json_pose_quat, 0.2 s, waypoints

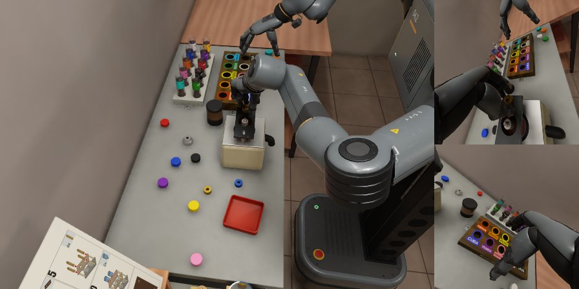R 489 -260 996, 0 0 -100, 100 -1 0, 96, tips 17 -13 122, 29 106 123, 6 107 125, -18 107 121. L 508 -1 980, -1 2 -100, -56 83 2, 24, tips 16 -26 123, 25 -67 124, 6 -67 124, -13 -41 61. Base. Camera 472 717 1642, 12 -64 -76, -99 -16 -2
{"right": {"position": [0.489, -0.260, 0.996], "rotation": [0.001, 0.710, 0.704, 0.002], "gripper": 0.096, "thumb": [0.017, -0.013, 0.122], "index": [0.029, 0.106, 0.123], "middle": [0.006, 0.107, 0.125], "ring": [-0.018, 0.107, 0.121]}, "left": {"position": [0.508, -0.001, 0.980], "rotation": [0.003, 0.292, -0.956, -0.011], "gripper": 0.024, "thumb": [0.016, -0.026, 0.123], "index": [0.025, -0.067, 0.124], "middle": [0.006, -0.067, 0.124], "ring": [-0.013, -0.041, 0.061]}, "base": [0.000, 0.000, 0.000]}

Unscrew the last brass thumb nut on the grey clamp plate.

{"right": {"position": [0.490, -0.260, 0.996], "rotation": [0.000, 0.707, 0.707, 0.000]}, "left": {"position": [0.510, -0.001, 0.982], "rotation": [0.004, 0.117, -0.993, -0.008], "thumb": [0.017, -0.026, 0.123], "index": [0.025, -0.068, 0.124], "ring": [-0.013, -0.041, 0.066]}}
